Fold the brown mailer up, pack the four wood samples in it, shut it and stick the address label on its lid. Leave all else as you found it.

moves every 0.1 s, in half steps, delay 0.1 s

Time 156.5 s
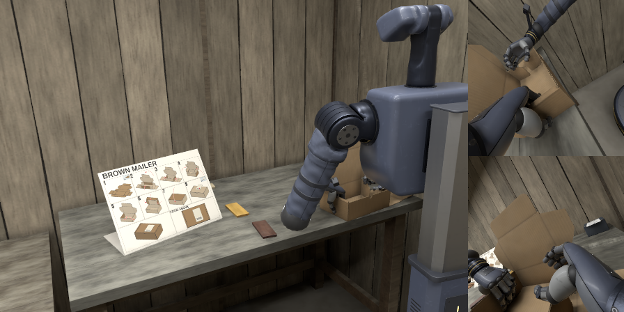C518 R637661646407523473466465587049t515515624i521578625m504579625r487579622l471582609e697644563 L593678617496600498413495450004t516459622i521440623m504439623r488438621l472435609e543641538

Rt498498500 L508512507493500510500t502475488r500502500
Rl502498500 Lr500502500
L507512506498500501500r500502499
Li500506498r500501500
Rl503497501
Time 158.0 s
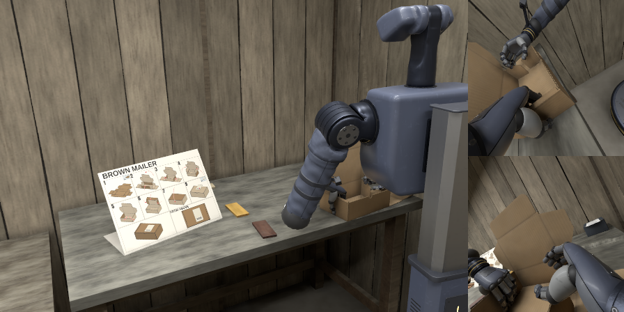C518 R637661646407523473466465587048t516516624i521578625m504579625r488578621l472581609e697644563 L594678617497600498414496450013t515462623i521436625m504434625r488438621l473436609e543642538

Rt496497500 Lr500499500
Rr496496500l505496500 Lt500498500i500499500
hold
Rr496497500
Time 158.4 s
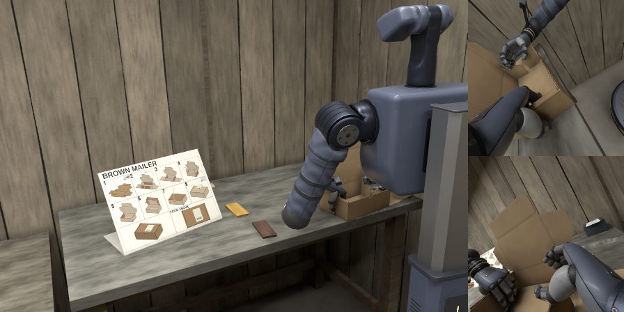C518 R637661646407523473466465587048t515515624i521578625m504579625r488578622l473581609e697644563 L594679617497600498414496450014t515463624i521435625m504433625r488437621l473436609e543642538

Rl505496500 L502504504
L502502504503500492500t501491497i499503500m500502500
Rt497497500l505497500 L499500503509500482500t502480492i499509498m500504499r500502500l500501500
Rr495497499 L496498502513500476500t504470486i499514496m500507498r500503499
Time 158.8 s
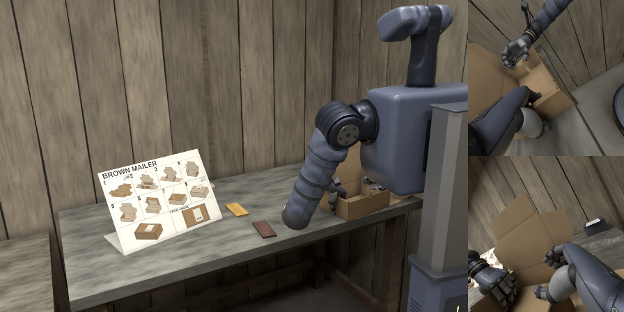C518 R637662646407523473466465587049t515515624i521578625m504579625r488579622l474580609e697644564 L594679617503600502414503450011t515462623i521437624m504435624r488437621l473436609e542642535

Rl504497500 L498494501514500474500r500503499
Rt497498500 L502492504516500473500i500512496m500504499r500503499l500501500
L503492505516500473500m500504499l500502500
Rt497499500l503497499 L497494508515498475500t503474487m500502499
